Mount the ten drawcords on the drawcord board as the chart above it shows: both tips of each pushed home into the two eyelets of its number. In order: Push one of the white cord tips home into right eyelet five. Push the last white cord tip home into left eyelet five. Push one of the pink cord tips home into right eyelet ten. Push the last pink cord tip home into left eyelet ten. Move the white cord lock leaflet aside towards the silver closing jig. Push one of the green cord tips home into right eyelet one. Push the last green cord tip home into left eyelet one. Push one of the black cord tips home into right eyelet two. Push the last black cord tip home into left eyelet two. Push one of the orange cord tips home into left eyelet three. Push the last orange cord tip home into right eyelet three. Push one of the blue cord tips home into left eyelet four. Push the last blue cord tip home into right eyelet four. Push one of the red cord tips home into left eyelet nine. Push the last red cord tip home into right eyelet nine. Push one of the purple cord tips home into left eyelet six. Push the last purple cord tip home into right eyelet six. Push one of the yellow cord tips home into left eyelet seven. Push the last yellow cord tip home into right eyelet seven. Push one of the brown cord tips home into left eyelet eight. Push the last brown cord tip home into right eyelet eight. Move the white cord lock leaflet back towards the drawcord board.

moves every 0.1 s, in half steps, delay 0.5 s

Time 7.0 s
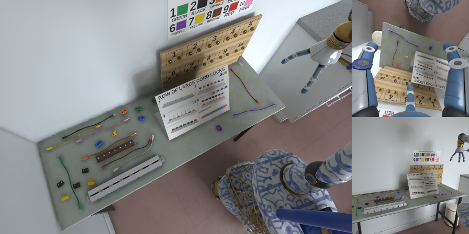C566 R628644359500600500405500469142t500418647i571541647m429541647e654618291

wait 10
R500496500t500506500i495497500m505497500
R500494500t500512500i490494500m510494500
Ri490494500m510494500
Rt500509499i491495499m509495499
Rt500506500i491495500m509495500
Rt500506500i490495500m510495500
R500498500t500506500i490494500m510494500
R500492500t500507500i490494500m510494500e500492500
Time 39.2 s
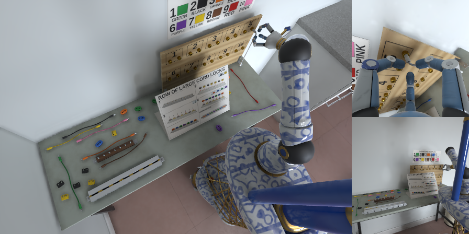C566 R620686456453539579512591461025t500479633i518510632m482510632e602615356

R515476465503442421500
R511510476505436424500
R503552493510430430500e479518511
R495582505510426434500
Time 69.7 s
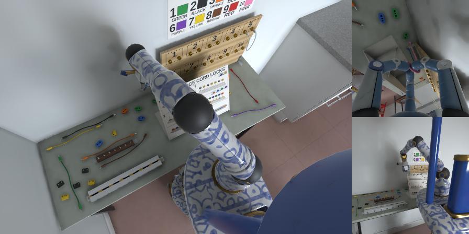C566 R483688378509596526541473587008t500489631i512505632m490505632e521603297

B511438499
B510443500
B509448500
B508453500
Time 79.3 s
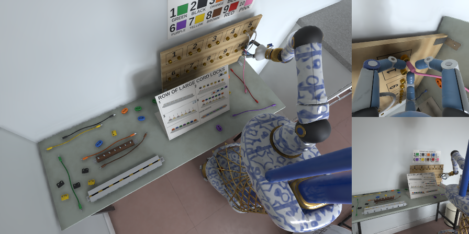C566 R616724461439546564492577437022t500481632i517510632m484509632e627627384

Rt500501500i499500500m501499500
Rt500505500i496498500m504497500
hold
Ri496498500m504498500
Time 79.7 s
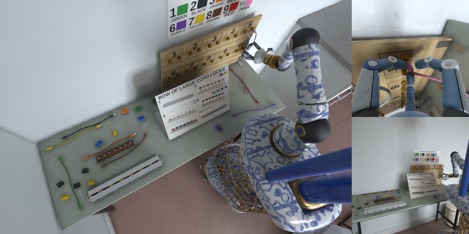C566 R616724461440537571485582444022t500481632i517510632m484510633e627630386

Rt500504500i496498500m504498500
Ri496498500m505498500
Rt500499500i496498500m501500500
Rt500501499i498498498m503498498
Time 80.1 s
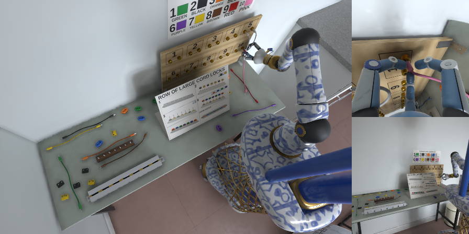C566 R616724461440537571484582444016t500485632i514508632m486508633e627630386

Rt500506496i491494493m510494492
Rt500510493i487493489m514492488
Rm513492489
Rt500511492i487493489m514492488
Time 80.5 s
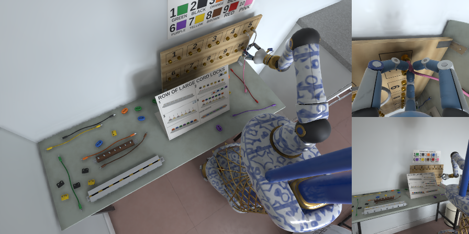C566 R616724461440537571484582444010t500487633i511507633m489507634e627630386

Rt500512491i485492488m516492487
Rt500514491i483491486m518490485
hold
hold
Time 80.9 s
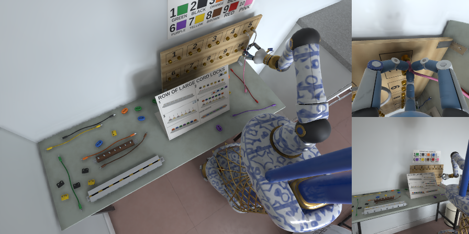C566 R616724461440537571484582445008t500487632i510505631m490505632e627630386

R498504500502500500500t500514490i483491486
R494504503504502501500
R493506505505504503500
R489506510505502503500
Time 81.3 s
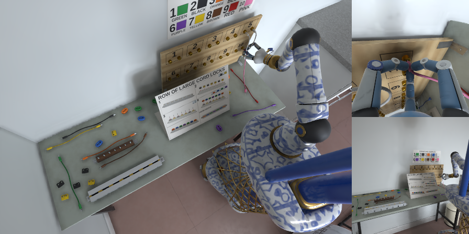C566 R617724461440536571484582445007t500487632i510505631m490505632e628630386

R486506514
R484506516500500500500
R484504516
R484504516
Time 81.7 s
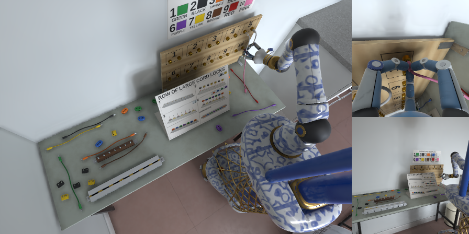C566 R616724461441533573482583448007t500488632i510504631m490505631e628631386

hold
hold
hold
Rt500513492
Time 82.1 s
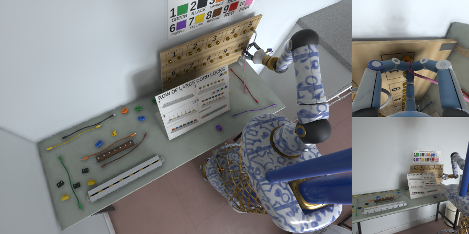C566 R615724463441532574481584449007t500488631i510505631m490505631e628632387

Rt500510494i486493490m515492489
R489506510t500502499i496498497m505498496
R493506505t500493502i505504502m495503501
R494504503t500491502i508505502m492505502
R498504498t500490503i509506503m491506503
R506500489t500495502i506504502m494504502
R512498484t500499500i502501500m498501500
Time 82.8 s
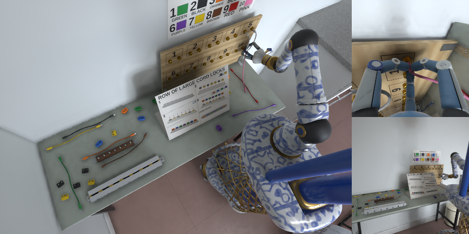C566 R615724463441532574481584449007t500488630i510505630m490505631e627632387

R513500478
R518502471
R530504471495500497500
R541510474491500491500
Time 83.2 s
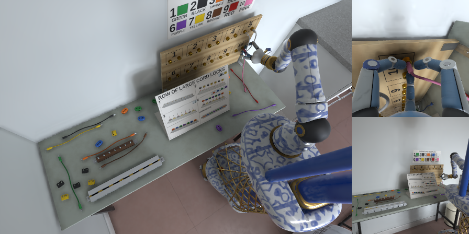C566 R615725463441532574481584448025t500479633i517510632m483510633e628632387

R554518482484502484500e503490495
R561522489479502479500e497488494
R550526485476500471500
R530528473476496463500
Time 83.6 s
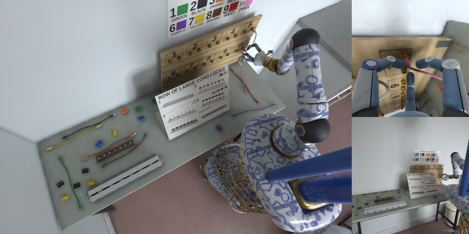C566 R618725458441533574482584448026t500479632i518510632m482510632e630630386

R497528452477492457500
R470526434477488455500
R457526413475484455500
R459526403473484455500e417462445
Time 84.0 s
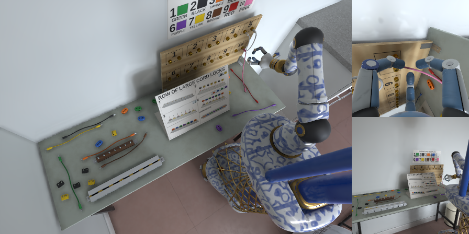C566 R630729454447549569491578438026t500479632i518510632m482510632e629628385

R468524404474486461500
R475520415477488467500
R485514438482492476500
R490510461488494486500
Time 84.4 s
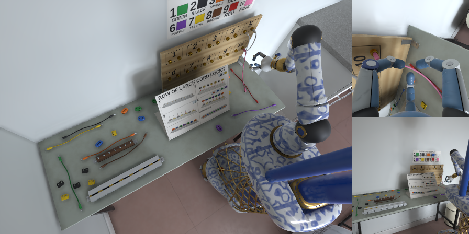C566 R629735442461573556518566427026t500479632i518510632m482510632e617620378

R495506481493498493500
hold
hold
hold
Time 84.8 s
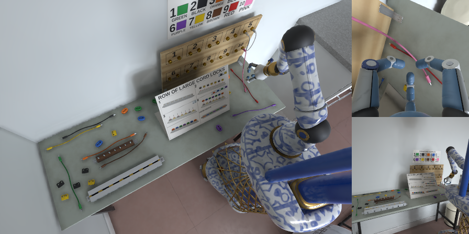C566 R624740423477589540540546421026t500479632i518510632m482510632e605615369

hold
hold
R498500500
hold
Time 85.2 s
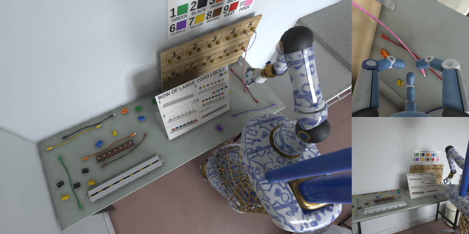C566 R624741419481591536543541419026t500479632i518510632m482510632e604614368

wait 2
R500518500507500503500
R500536500513502508500
R500550502518504510500
R503556504520506509500
R501546504515504506500e480568529
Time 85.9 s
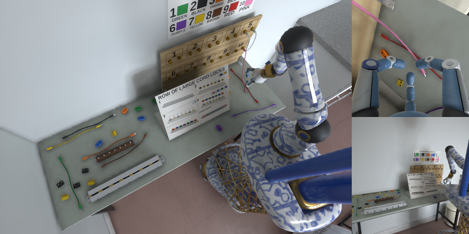C566 R623741419481591536543541419026t500479632i518510632m482510632e604614368

R501532504e488546518
R499520504502500502500e496526511
R499514504e497518507
hold
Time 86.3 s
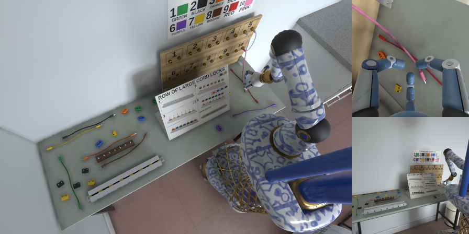C566 R623751420477586546538551423026t500479632i518510632m482510632e600626374

R500502500
Ri500501501m500501501
R500502500
hold
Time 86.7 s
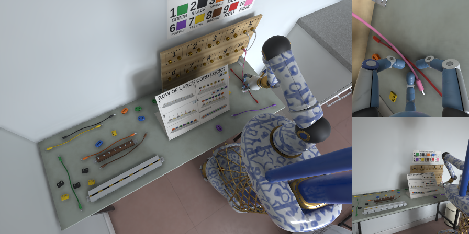C566 R623756421476584549537554425026t500479632i518510632m482510632e599633377

R498500500i499501501
R498498498t500503501i498500501m502500501
R498500498t500505500i495498500m504498500
R498504500m504497500
Rt500505500i495497500m505497500
R500506500t500504500i496498500m504498500
R500508500t500504500i496498500m505498500
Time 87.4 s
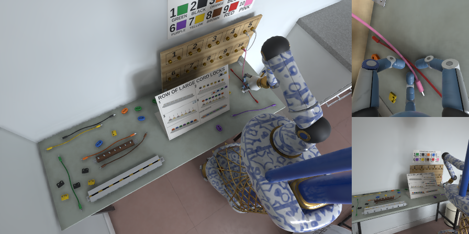C566 R623756421476584549537554425025t500479632i518510633m482510632e598633377

Rt500504500i495499500m505498500
R498506502t500504500i495499500m505499500
Rt500504500i495499500m505499500
R498498502t500505500i495499500m505499500
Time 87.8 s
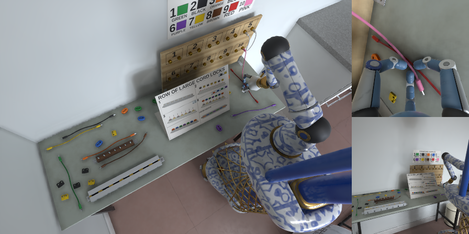C566 R623756421476584549537554425014t500485633i513507633m487507633e598633377

R498488502500500500500t500505500i495499500m505499500
R497472507492500497500t500505500i494499499m506498499
R497460510483500492500t500506499i493498498m507497498
R500460514478500489500t500507499i492497498m504499498
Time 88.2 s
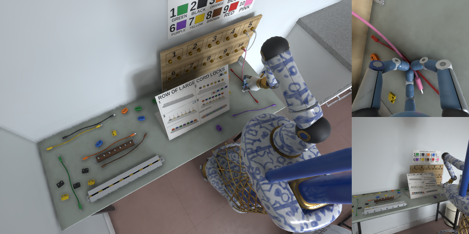C566 R623757420476584549537554425004t500490633i510503632m491503633e598634377

R502468514480500489500t500503497i494498496m506498496
R501482510489500494500t500506495i491496493m509495493
R501492504t500508493i488494490m513493490
Rt500509494i486493490m514493490
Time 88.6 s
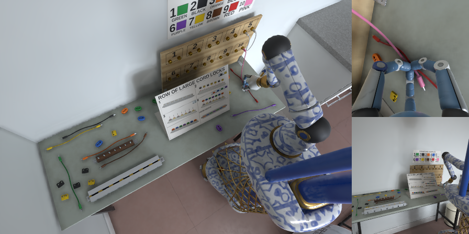C566 R622753421477586545538551422001t500493634i509503635m491504635e600626374

Rt500509494m514493490
Ri487494490
Rt500503496i492497493m508496493
Rt500492499i502503496m498502496
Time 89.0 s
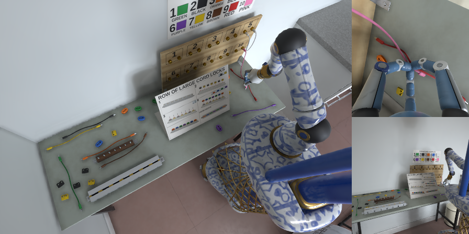C566 R623748423482592536540540418000t500495634i508504635m491504635e604620372

Rt500485499i509506497m491506497
Rt500485500i510507498m490507498
Rt500490500i509506500m491506500
Ri504503500m496503500
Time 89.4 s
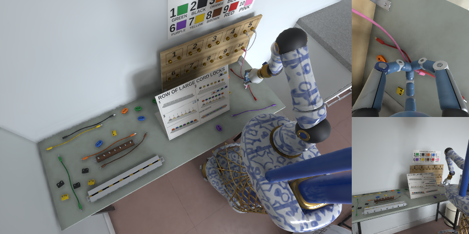C566 R622748423482592536540540418000t500495634i508503635m492504635e604620372

Ri501501500
hold
R500498500
hold
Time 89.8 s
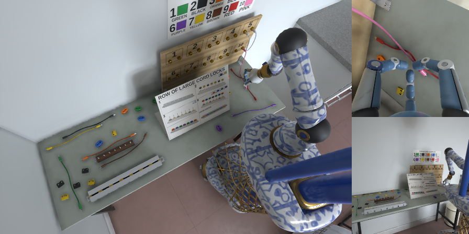C566 R622748423482592536540540418021t500481633i516509632m484509632e604620372

R500496500
R500494498
R503486490500498500500
R504476483500496500500
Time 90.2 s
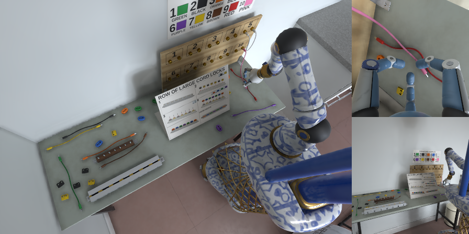C566 R622748423482592536540540418026t500479633i518510632m482510632e604619372

R503472481502496502500
R504478483502496502500
R501488490
hold
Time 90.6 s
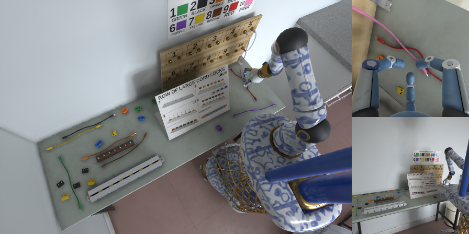C566 R622747423482592536541540418026t500479633i518510632m482510632e604618371

hold
hold
hold
hold
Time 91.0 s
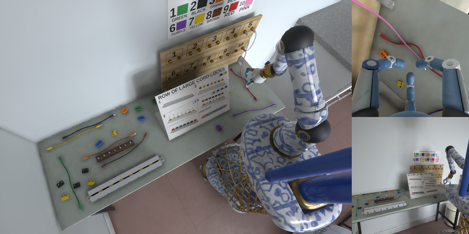C566 R623742419481591536543541419026t500479633i518510632m482510632e606614368

R502498502
hold
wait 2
R499494494
R498488486
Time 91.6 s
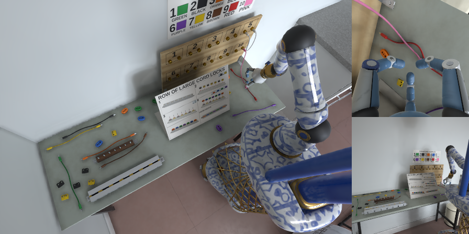C566 R623741419481591536543541419026t500479633i518510632m482510632e606614368

R495482477
R492478471
R492478475
R495484482
hold
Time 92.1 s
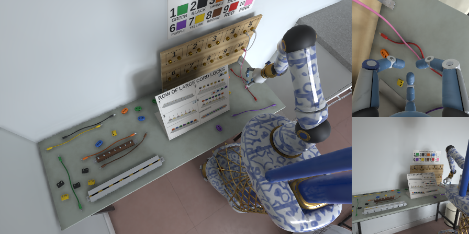C566 R623740419481591536543541419026t500479633i518510632m482510632e606612367

R499498496
hold
hold
R500514502502510500500
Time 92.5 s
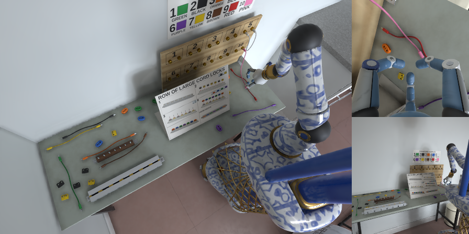C566 R622736413481591536543541419026t500479633i518510632m482510632e606607362

R503532506506524501500
R507552507512540502500e434566520
R511564508519548503500
R509562509519546503500
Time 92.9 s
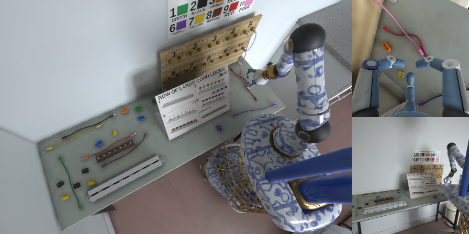C566 R622736413481591536543541419026t500479633i518510632m482510632e606607362

R509554507515536504500
R507540505510520503500
R503528506
R499518504
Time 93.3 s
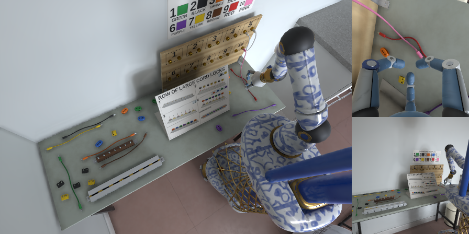C566 R623744414488589544525546415026t500479633i518510632m482511632e595619366

R500512502
R500506500
Ri500501501
Ri500501502
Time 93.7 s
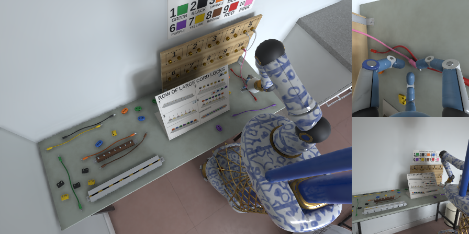C566 R625754416497584554506554416026t500479633i518510632m482511632e588631368

Rm500500501
Ri500502502
hold
hold
